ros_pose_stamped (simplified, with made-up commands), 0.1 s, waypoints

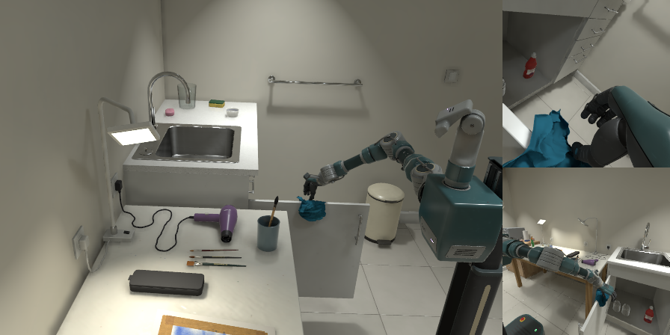R 370 -729 -18, 13 -8 -99, 26 -96 11, 38, tips 15 20 124, 21 73 126, 4 73 126, -13 73 121, -28 76 109. Camera 688 1160 1016, -1 -90 -43, -100 0 4
pose: {position: {x: 0.3700, y: -0.7288, z: -0.0177}, orientation: {x: 0.988, y: 0.135, z: 0.058, w: 0.046}}
gripper: {position: 0.0379}
thumb: {thumb_x: 0.0151, thumb_y: 0.0204, thumb_z: 0.1242}
index: {index_x: 0.0209, index_y: 0.0734, index_z: 0.1255}
middle: {middle_x: 0.0036, middle_y: 0.0733, middle_z: 0.1255}
ring: {ring_x: -0.0126, ring_y: 0.0734, ring_z: 0.1214}
little: {little_x: -0.0277, little_y: 0.0758, little_z: 0.1089}

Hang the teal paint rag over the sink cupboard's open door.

pose: {position: {x: 0.3700, y: -0.7373, z: -0.0087}, orientation: {x: 0.988, y: 0.135, z: 0.058, w: 0.047}}
gripper: {position: 0.0380}
thumb: {thumb_x: 0.0151, thumb_y: 0.0205, thumb_z: 0.1242}
index: {index_x: 0.0206, index_y: 0.0729, index_z: 0.1254}
middle: {middle_x: 0.0035, middle_y: 0.0735, middle_z: 0.1250}
ring: {ring_x: -0.0126, ring_y: 0.0735, ring_z: 0.1214}
little: {little_x: -0.0276, little_y: 0.0759, little_z: 0.1089}
